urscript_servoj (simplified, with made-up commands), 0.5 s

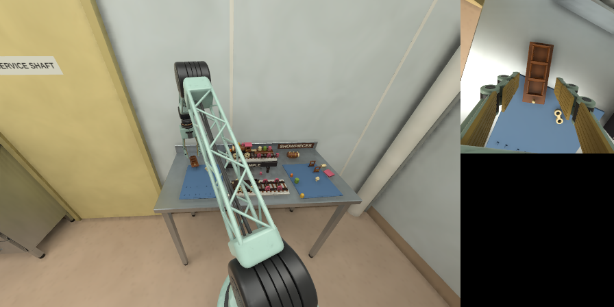R joints 31 57 71 0 53 3, 850 -499 1000, -1 1 -100, -56 -83 0, 73. Torso joints 244. Base. Camera 31 138 1692, 48 -67 -57, -81 -58 0
servoj([0.5469, 0.9880, 1.2454, -0.0007, 0.9237, 0.0468])
rq_move(149)
set_torso([0.244])
set_base([0.000, 0.000, 0.0000])

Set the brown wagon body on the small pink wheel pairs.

servoj([0.5477, 1.0928, 1.1299, 0.0033, 1.0191, 0.0437])
set_base([0.000, 0.000, -0.0001])
